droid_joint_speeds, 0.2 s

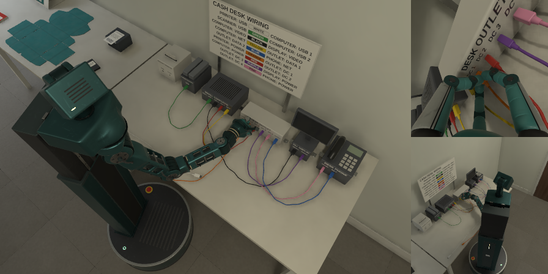R joints -41 19 79 75 -29 107, 470 473 54, 28 72 -63, -23 -59 -78, 0, tips 0 0 145, 11 6 150, -11 6 150. Torso joints 595. Base. Camera 533 -392 1292, -17 50 -85, 96 28 -3

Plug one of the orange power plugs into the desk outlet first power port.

[0.01, -0.03, 0.06, -0.03, -0.01, 0.04, 0.77, 0.000, 0.032, -0.032, 0.020, -0.015, 0.020, -0.019, -0.011, 0.028, 0.000, 0.000, 0.000, 0.00]
